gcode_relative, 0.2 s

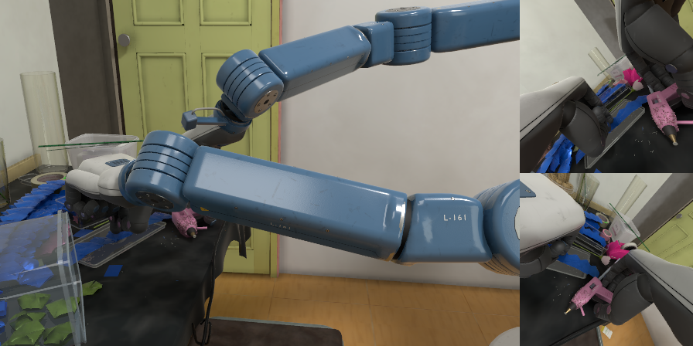R 907 164 785, 1 0 -100, 77 -64 0, 40, tips 22 30 177, 30 91 178, 6 91 178, -17 90 173, -39 95 155. L 1029 260 785, 35 -29 -89, -67 58 -45, 0, tips 29 -63 114, 25 -68 177, 9 -62 106, -14 -57 94, -31 -55 85. Camera 681 947 1139, 13 -93 -33, -99 -13 0

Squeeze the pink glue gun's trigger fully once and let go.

T1 G91 G1 X0.0 Y0.0 Z0.0 A0.0 B0.0 C0.0 S35.4
T1 M100 (index) 0.0 -3.1 0.1
T1 M100 (middle) 0.0 -3.0 0.1
T1 M100 (ring) 0.0 -3.3 0.0
T1 M100 (little) -0.1 -3.2 0.0
T2 M100 (index) -0.9 0.5 -0.5
